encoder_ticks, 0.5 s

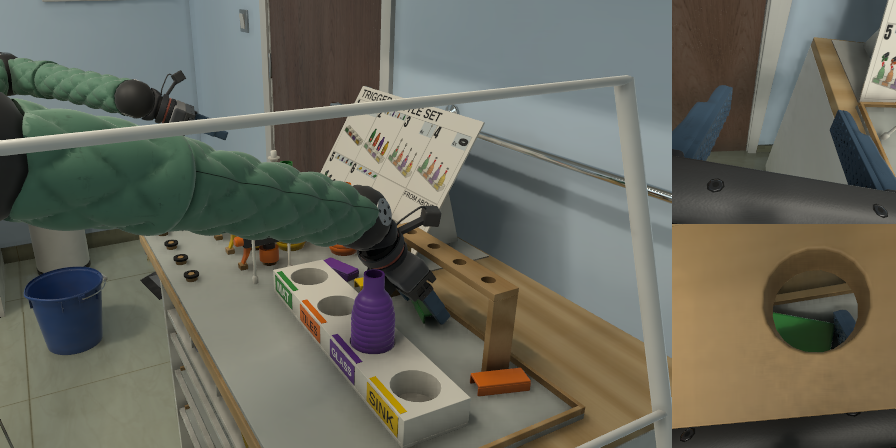R joints 108 34 -125 88 -96 35 37, 986 -165 27, 54 24 -81, 40 -92 0, 75. L joints 90 95 -92 137 27 -52 -107, 649 503 151, 91 11 -41, 12 -99 0, 78. Torso joints 570. Base. Camera 751 -969 498, 11 92 -38, 99 -12 0
3280,2441,629,3052,957,2447,2470,75,3069,3132,996,3610,2353,1456,828,78,570,0,0,2048

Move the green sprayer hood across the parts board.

3300,2460,630,3083,955,2461,2475,65,3070,3133,996,3611,2353,1456,828,78,570,0,0,2048
